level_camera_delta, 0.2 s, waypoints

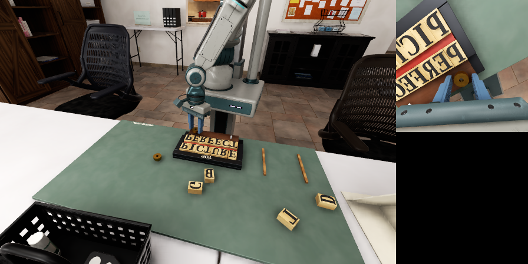R -5 416 623, 0 100 0, -76 0 65, 39. Base. Camera 476, 1 57 82, 100 -1 0

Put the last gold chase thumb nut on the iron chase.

R500490500500500500500 B500500500
